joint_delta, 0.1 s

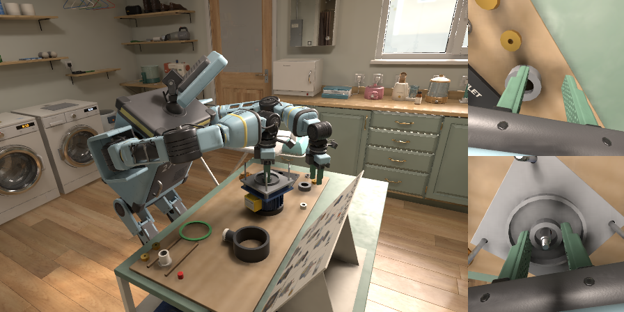R joints 137 7 -96 77 107 -90 -139, 528 14 144, 0 0 -100, 48 -88 0, 37. L joints 131 25 -108 61 105 -83 79, 653 221 64, 0 1 -100, 72 -70 -1, 42. Torso joints 360. Base. Camera 931 -845 633, -49 78 -39, 86 52 -5

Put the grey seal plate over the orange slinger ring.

R496501494504498508501488 L499500500500500500500500 B500500500
